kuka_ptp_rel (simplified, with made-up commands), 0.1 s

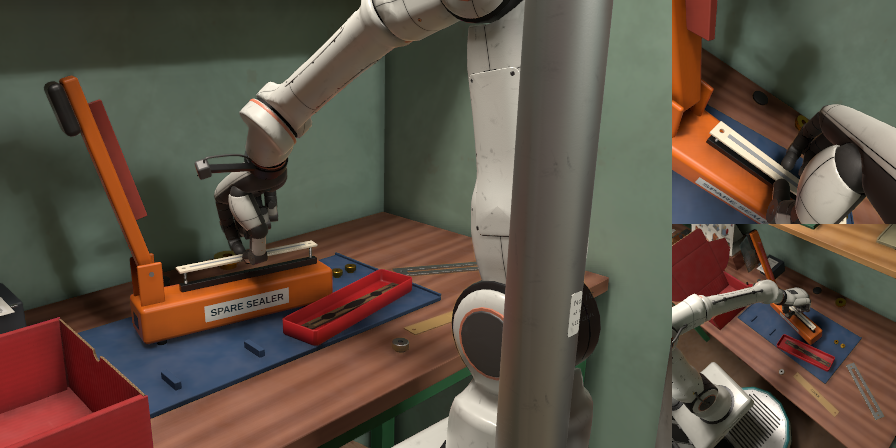R joints -2 3 119 -31 27 21, 619 -1 107, 0 -7 -100, 99 -14 1, 5, tips 24 47 155, 25 84 157, 9 62 97, -14 59 86, -31 57 79. Torso joints 459. Camera -309 541 507, 75 -59 -30, -62 -78 -1

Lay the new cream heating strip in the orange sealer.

PTP_REL {A1 -0.04, A2 0.11, A3 0.09, A4 -0.19, A5 -0.20, A6 0.34}
GRIP(0.0)
